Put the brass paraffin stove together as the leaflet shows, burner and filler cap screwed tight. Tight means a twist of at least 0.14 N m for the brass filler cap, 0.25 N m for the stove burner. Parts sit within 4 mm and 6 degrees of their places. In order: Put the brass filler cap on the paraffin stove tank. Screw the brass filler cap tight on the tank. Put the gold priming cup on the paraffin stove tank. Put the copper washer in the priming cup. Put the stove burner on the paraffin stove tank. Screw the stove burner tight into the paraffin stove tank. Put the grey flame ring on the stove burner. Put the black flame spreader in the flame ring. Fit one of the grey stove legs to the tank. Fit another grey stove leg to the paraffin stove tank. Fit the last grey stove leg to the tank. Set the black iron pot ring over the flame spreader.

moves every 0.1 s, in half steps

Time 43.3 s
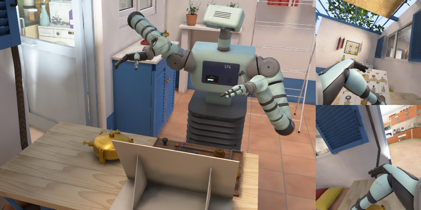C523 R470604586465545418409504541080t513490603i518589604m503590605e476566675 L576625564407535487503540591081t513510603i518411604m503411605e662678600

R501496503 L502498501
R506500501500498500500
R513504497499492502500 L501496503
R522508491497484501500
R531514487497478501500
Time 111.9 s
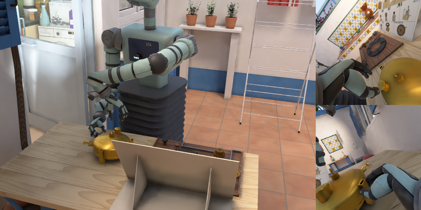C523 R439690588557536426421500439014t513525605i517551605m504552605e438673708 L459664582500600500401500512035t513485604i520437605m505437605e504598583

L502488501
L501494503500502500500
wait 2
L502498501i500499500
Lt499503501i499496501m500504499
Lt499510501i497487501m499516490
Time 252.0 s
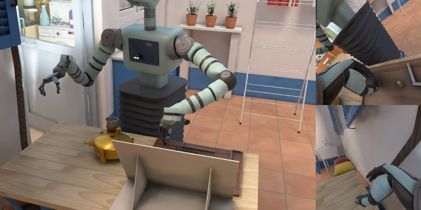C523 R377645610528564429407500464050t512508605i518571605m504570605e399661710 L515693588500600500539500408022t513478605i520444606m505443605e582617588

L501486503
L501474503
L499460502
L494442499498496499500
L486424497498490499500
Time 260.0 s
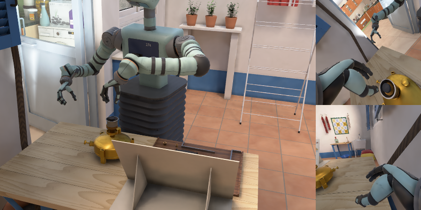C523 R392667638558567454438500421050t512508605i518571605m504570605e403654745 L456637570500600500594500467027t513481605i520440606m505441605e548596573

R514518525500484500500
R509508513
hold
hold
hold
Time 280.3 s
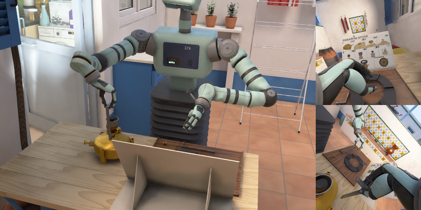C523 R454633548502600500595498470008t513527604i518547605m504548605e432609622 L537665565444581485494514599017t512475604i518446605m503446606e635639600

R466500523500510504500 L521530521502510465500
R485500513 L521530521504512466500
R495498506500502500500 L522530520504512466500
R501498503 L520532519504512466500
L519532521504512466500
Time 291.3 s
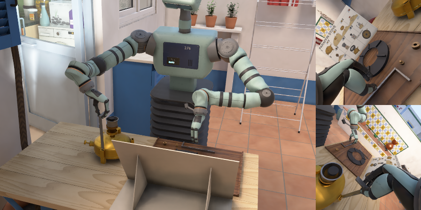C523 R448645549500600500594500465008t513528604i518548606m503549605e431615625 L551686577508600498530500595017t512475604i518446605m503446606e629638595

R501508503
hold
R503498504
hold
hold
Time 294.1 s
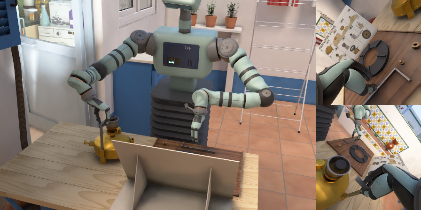C523 R448655550500600497594499466008t513528604i518548606m503549605e431623628 L551686577508600498530500595017t512475604i518446605m503446606e629638595

R501502503
hold
hold
hold
Rt500505499i499496499m500498499
Rt500499500i500499500m500499500
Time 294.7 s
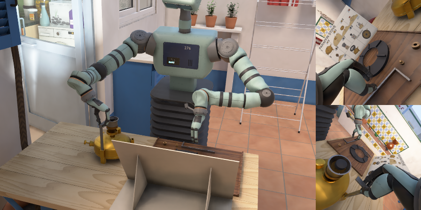C523 R448655550500600497594499466008t513527604i518548606m503549605e431623628 L551686577508600498530500595017t512475604i518446605m503446606e629638595

Ri500501500m500501500
Rt500499500i500502500m500502500
Rt500499500i500503500m500503500
Rt500498500i500503500m500503500
Rt500494500i500508500m500507500
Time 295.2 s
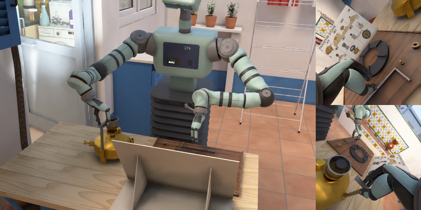C523 R448655550500600496594499466014t513525605i518552606m503552605e431623628 L551686577508600498530500595017t512475604i518446605m503446606e629638595

Rt500496500i500507499
hold
hold
hold
hold
R501494503 L501504503
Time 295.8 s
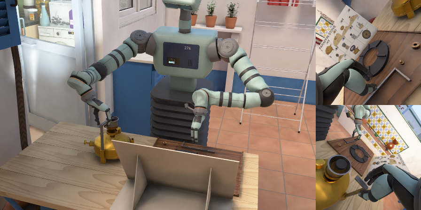C523 R448655550500600497594499466024t513521605i518558605m503557605e431623628 L551686577508600498530500595017t512475604i518446605m503446606e629638595

R501490503 L502516501
R501476503 L502528501
R501456503 L502536501
R501446503 L501534503
R502446501 L501526503e496506500
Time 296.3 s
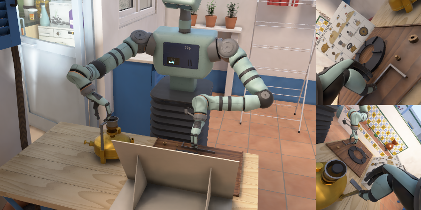C523 R448647550500600496594499465024t513521605i518558605m503557605e430619628 L551694577509600498530500595017t512475604i518446605m503446606e629640597

R501460503 L501518503e496502498
R501480503 L502510501
L499504502
hold
hold
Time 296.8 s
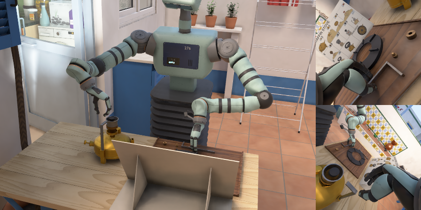C523 R448642550500600497594499466024t513521605i518558605m503557605e429617627 L551698577508600498530500595017t512475604i518446605m503446606e629641597

L502498501
hold
Rt500497500i500503500m500503500 Lt500496500i500504500m500506499
hold
Lt500496500m500506499
Lt500496500i500504500m500505500
Li500504500m500504500
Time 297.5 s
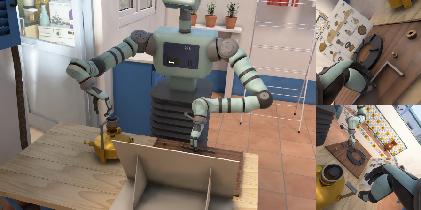C523 R448642550500600497594499466029t513518605i518561605m503560605e429617627 L551698577508600498530500595006t513470604i518450605m503453605e629641597

Lt500496500i500504500m500504500
Lt500496500i500505500m501500500
Lt500501500i500505500
Li500505500
Lt500496499i500502499m500502499
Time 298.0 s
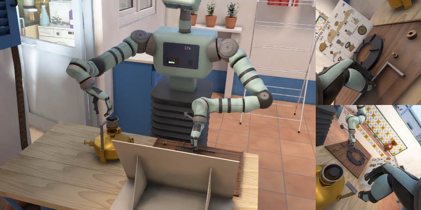C523 R448642550500600497594499466029t513518605i518561605m503560605e429617627 L551697577508600498530500595004t513470605i518455606m504453605e629641597

Lt501490497i499504498m500504499
Lt501487496i499505497
R509496504500502500500 L501496503t501489497
R522492509501504498500 L501490503t501490497m500504498
R542486514501508498500 L500474500
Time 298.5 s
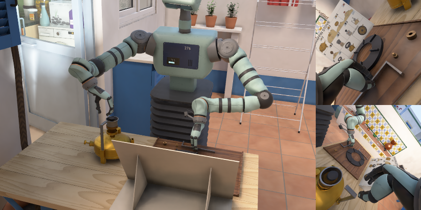C523 R451642551500600497593499463029t513518605i518561605m503560605e429617628 L551696577509600498530500595001t513468604i517454605m504454605e629641597

R565480521499514497500 L500456500t501491497
R583476526500516496500 L497444501504502500500
R594472527498518495500 L493442496512506499500e498466472
R600472528497520496500 L488450492520510501500
R600476528496520496500 L483462489526512502500
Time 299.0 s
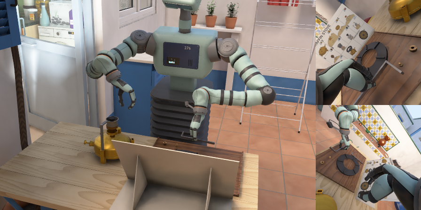C523 R476635557502600495585496448029t513518605i518561605m503560605e428621631 L549683576508599508535489593001t513468604i517454605m504455605e629634592

R603480527496520494500e518516491 L479470488530514502500
R603482527496520494500e524516483 L479472489530516502500
R598486527496520496500e528510480 L479474489530516502500
R594488527496518496500e529506477 L478474487532516503500
R577488520495514497500e529502478 L478474487532514503500
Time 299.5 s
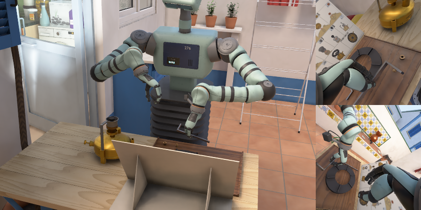C523 R503632563504599490574490434029t513518605i518561605m503560605e434623626 L543677573511593536548464580001t513468604i517454605m504455605e625626585

R553492515496510498500e522504482 L479476489530514502500
R529492510497506496500 L479474489530514504500
R511496505 L477476488529514505500
L477474488526512511500
L478472491524508519500
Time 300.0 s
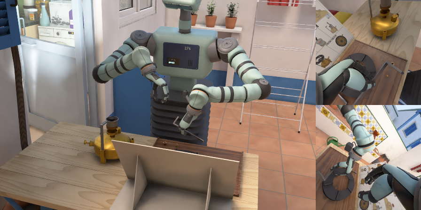C523 R508631564505599488571488431029t513518605i518561605m503560605e437624624 L537670570511580558560448560001t513468604i517454605m504455605e618622580

L480474490522504522500
L481474488521502526500
L480474490519500529500
L480476490519500529500
L480476490520502528500
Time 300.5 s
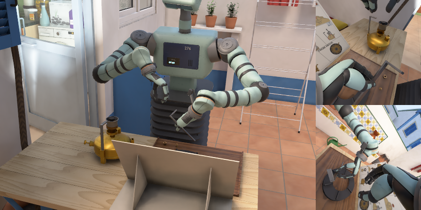C523 R508631564505599488571488431029t513518605i518561605m503560605e437624624 L531664568494568573574454549001t513468604i517454605m504455605e617626581

L479474489520502528500
L478476491519500529500
L478480491519498529500
L479484489516496530500t500491497
L476490490512492530500
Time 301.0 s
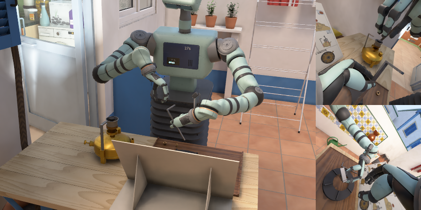C523 R508631564505599488571488431029t513518605i518561605m503560605e437624624 L524658564476550583585469543001t513468604i517454605m504454605e612632583

L473494491508488529500
L473496491507486530500
L473498491505482530500
L471500490504480529500
L473500491505480527500
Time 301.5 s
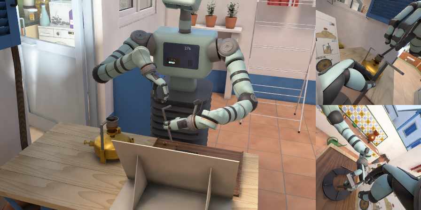C523 R508631564505599488571488431029t513518605i518561605m503560605e437624624 L516658561452535580583489554001t512468604i517454605m504454605e609642589

L473500491503476526500
L476500490501476525500
L477500493500478522500
L480498495500480518500
L486498497500486513500
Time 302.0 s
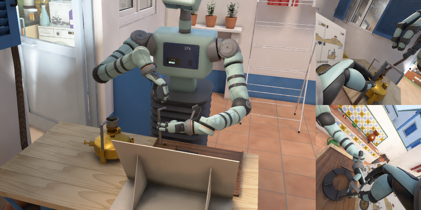C523 R508631564505599488571488431029t513518605i518561605m503560605e437624624 L509658558431522569572504570001t512468604i517454605m504454605e605652597

L491498500501492507500
hold
hold
hold
R500506500503500499500t500502500
R497516496505502498500t500506499i499497500m500498500
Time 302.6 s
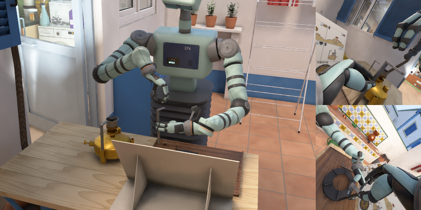C523 R508632564505599489571489431029t513519605i518561605m503560605e437624624 L508658558429520568570505571001t512468604i517454605m504454605e604654599

R496526494504502497500t500502500i500498500
R499534493504500497500t500502500i500499500m500499500
R500532496t501506499i500497499m500498499
R501522498t500501500i500499500m500499500
R502514501t500498500
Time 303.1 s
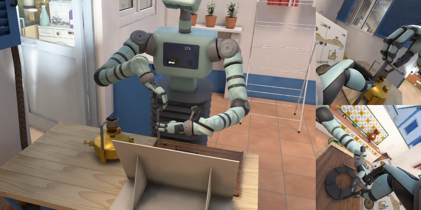C523 R508640562507599492571490430020t513525604i518557605m503558605e438629626 L508658558429520568570505571001t512468604i517454605m504454605e604654599

R501506503
hold
hold
hold
R499498502t500504500i500496500m500495500
Lt500492497i500505498m500505497
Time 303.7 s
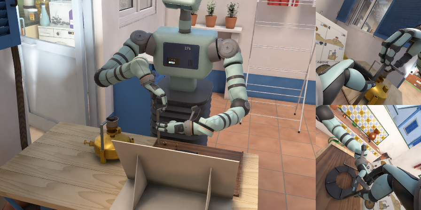C523 R508642562507599492571490430021t513523604i518556605m503555605e438630626 L508658558429520568570505571001t512468604i517454605m504454605e604654599

Rt500504500i500496500m500495500
Rt500504500i500496500m500495500
Ri500496500m500495500
Rt500503500i500495500m500495500
Rt500504500i500495500m500494500
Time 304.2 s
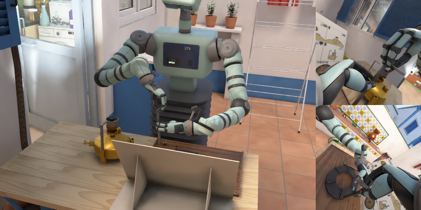C523 R508642562507599492571490430010t513527604i518550605m503549606e438630626 L508658558429520568570505571001t512468604i518455605m503455604e604654599

Rt500499500i500495500m500500499
Ri500495500
Rt500505499i500499499m500497499
Rt501511497i499497498m500495499
Rt501513497i499496498m500494499
